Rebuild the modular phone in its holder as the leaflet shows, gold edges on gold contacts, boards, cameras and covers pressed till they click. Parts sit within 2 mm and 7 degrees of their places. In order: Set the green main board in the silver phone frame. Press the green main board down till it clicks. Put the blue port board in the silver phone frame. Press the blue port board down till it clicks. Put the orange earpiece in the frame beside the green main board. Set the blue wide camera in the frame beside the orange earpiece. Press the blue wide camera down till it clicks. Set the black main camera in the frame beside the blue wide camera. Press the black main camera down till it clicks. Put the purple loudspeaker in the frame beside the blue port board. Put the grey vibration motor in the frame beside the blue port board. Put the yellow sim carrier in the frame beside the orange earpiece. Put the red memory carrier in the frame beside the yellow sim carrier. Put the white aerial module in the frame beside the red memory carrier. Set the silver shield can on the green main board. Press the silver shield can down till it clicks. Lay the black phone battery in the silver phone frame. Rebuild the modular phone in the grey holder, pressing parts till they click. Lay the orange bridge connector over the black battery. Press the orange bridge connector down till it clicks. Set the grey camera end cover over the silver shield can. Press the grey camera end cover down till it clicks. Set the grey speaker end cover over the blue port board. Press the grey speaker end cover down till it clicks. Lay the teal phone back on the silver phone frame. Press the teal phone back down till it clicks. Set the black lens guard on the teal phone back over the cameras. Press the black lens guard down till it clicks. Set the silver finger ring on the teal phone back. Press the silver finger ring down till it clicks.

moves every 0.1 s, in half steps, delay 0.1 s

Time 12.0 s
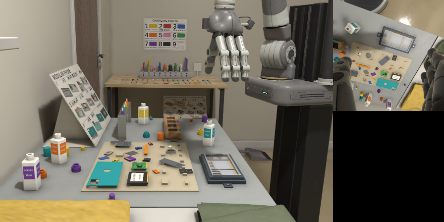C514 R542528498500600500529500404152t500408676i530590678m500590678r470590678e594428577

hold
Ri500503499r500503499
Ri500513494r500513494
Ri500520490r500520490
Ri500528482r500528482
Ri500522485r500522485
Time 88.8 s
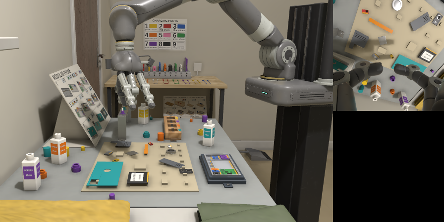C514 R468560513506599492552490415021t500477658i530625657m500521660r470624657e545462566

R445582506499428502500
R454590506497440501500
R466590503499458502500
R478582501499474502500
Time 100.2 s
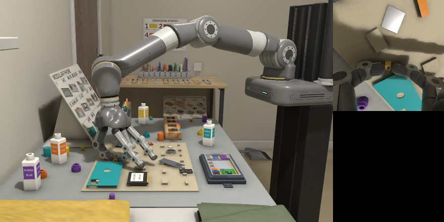C514 R461601498509599495587489451012t500481658i530625657m500516660r470619662e532500554

R500500500t500504500m500495500
Rt500499500m500499499
Ri500497503m500498498r500504496
Ri500495504r500503497
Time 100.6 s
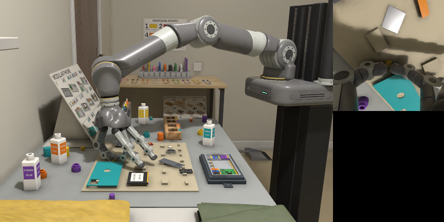C514 R461601498509599495587489451005t500485659i530625657m500513661r470619662e532500554

Rt500501499i500495505m500498499r500503498
R500498500i500496503
R500496500i500497502
R500490500i500499500r500501499
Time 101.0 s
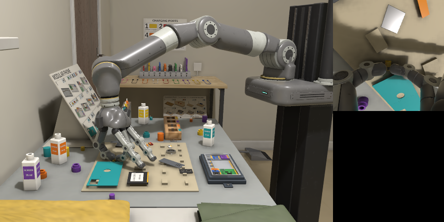C514 R461601498509599495587489451005t500484658i530619662m500512660r470620661e532500554

R500482500
R499476502r500499501
R499472502
R500478500
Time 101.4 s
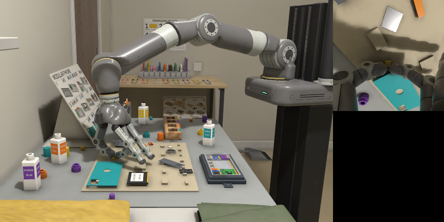C514 R461597498509599495587489451005t500484658i530614666m500512660r470621661e533498554

R500488500
hold
hold
R517498496500516500500
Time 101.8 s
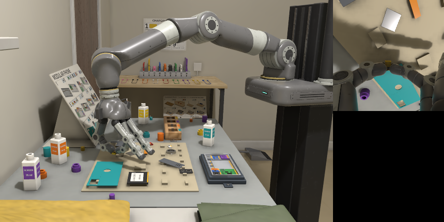C514 R461594498509599495587489451005t500484658i530614666m500512660r470620661e533496554

R538496493500536500500
R559496489500554500500e541420481
R574498486502570501500e563412460
R582498483501580503500e573414458
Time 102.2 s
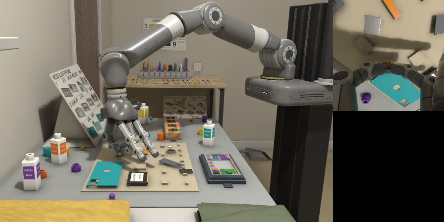C514 R468594497508599492572489432005t500484658i530614666m500512660r470620661e538485553

R586498483499584502500e575424463
R588498484500586500500
R590498483502588501500
R590498483502588501500
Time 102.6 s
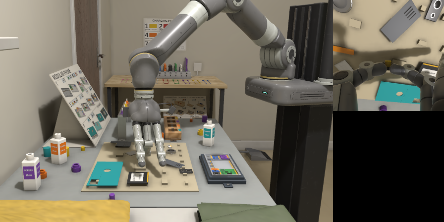C514 R489594492500599490509490401005t500484658i530614666m500512660r470620661e558466542

R590498483503586499500
R589500482503586499500
R592502479502588501500e599484449
R592500479502590501500e605492450
